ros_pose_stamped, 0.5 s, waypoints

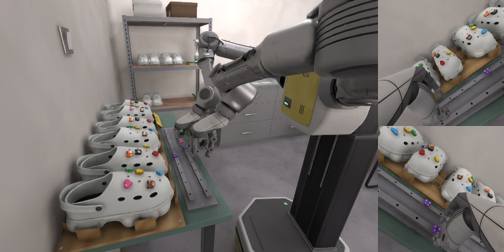R 583 -16 30, 1 0 -100, 98 22 1, 14, tips 15 29 134, 16 72 135, 7 47 80, -11 44 71. L 531 199 105, 3 1 -100, -97 -23 -3, 15, tips 15 -28 134, 16 -72 135, 7 -47 80, -11 -44 71. Camera 586 732 430, -3 -92 -39, -100 3 -1
right_pose: {position: {x: 0.5831, y: -0.0165, z: 0.0296}, orientation: {x: 0.626, y: 0.779, z: 0.005, w: 0.004}}
right_gripper: {position: 0.0141}
right_thumb: {thumb_x: 0.0150, thumb_y: 0.0291, thumb_z: 0.1341}
right_index: {index_x: 0.0164, index_y: 0.0722, index_z: 0.1350}
right_middle: {middle_x: 0.0066, middle_y: 0.0467, middle_z: 0.0803}
right_ring: {ring_x: -0.0108, ring_y: 0.0436, ring_z: 0.0710}
left_pose: {position: {x: 0.5313, y: 0.1992, z: 0.1053}, orientation: {x: -0.783, y: 0.622, z: -0.008, w: 0.012}}
left_gripper: {position: 0.0149}
left_thumb: {thumb_x: 0.0149, thumb_y: -0.0284, thumb_z: 0.1343}
left_index: {index_x: 0.0165, index_y: -0.0725, index_z: 0.1352}
left_middle: {middle_x: 0.0073, middle_y: -0.0466, middle_z: 0.0796}
left_ring: {ring_x: -0.0107, ring_y: -0.0436, ring_z: 0.0711}

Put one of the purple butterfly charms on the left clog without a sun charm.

right_pose: {position: {x: 0.5835, y: -0.0166, z: 0.0178}, orientation: {x: 0.629, y: 0.778, z: 0.005, w: 0.005}}
right_gripper: {position: 0.0057}
right_thumb: {thumb_x: 0.0165, thumb_y: 0.0360, thumb_z: 0.1341}
right_index: {index_x: 0.0165, index_y: 0.0664, index_z: 0.1351}
right_middle: {middle_x: 0.0065, middle_y: 0.0468, middle_z: 0.0804}
right_ring: {ring_x: -0.0108, ring_y: 0.0438, ring_z: 0.0710}
left_pose: {position: {x: 0.5312, y: 0.1994, z: 0.1051}, orientation: {x: -0.783, y: 0.622, z: -0.008, w: 0.012}}
left_gripper: {position: 0.0151}
left_thumb: {thumb_x: 0.0148, thumb_y: -0.0280, thumb_z: 0.1342}
left_index: {index_x: 0.0163, index_y: -0.0728, index_z: 0.1351}
left_middle: {middle_x: 0.0072, middle_y: -0.0463, middle_z: 0.0792}
left_ring: {ring_x: -0.0107, ring_y: -0.0436, ring_z: 0.0712}
